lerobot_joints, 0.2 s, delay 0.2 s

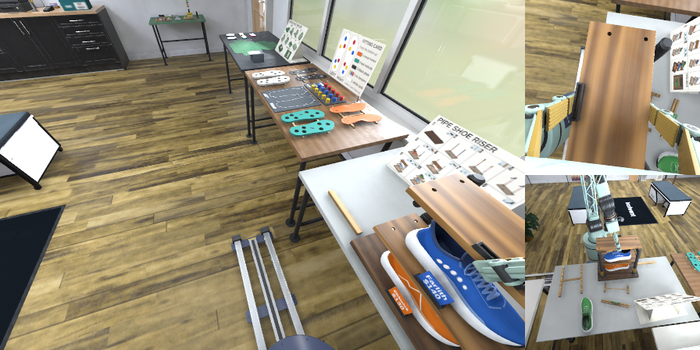R joints 17 -4 138 19 44 95, 431 -39 364, 14 20 -97, 81 -58 0, 156. Torso joints 23. Base. Head 37 48. Camera 43 258 731, 53 41 -74, 61 -80 0
{"j1.pos": 16.6, "j2.pos": -4.3, "j3.pos": 137.7, "j4.pos": 19.2, "j5.pos": 43.7, "j6.pos": 95.3, "grip.pos": 89, "t1.pos": 23.2, "forward.pos": 0.0, "left.pos": 0.0, "turn_left.pos": 0.0, "pan.pos": 37.3, "tilt.pos": 47.9}

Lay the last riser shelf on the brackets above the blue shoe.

{"j1.pos": 16.6, "j2.pos": -3.9, "j3.pos": 138.1, "j4.pos": 19.5, "j5.pos": 42.9, "j6.pos": 94.8, "grip.pos": 83, "t1.pos": 23.2, "forward.pos": 0.0, "left.pos": 0.1, "turn_left.pos": 0.0, "pan.pos": 37.2, "tilt.pos": 47.9}
